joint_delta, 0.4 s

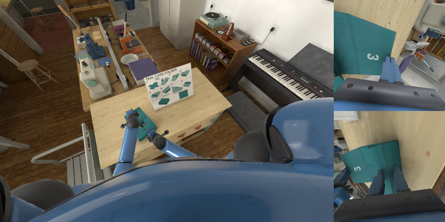R joints -47 -13 98 -21 -44 -60, 403 54 49, 63 32 -70, -63 -32 -71, 27. L joints -15 -3 97 -27 -49 -44, 574 161 112, 77 15 -62, 57 30 77, 1. Torso joints 787. Base. Camera 94 -14 876, 49 -11 -87, -21 -98 0

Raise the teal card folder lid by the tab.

R501501497504498497499 L488505373243658720513 B500500500
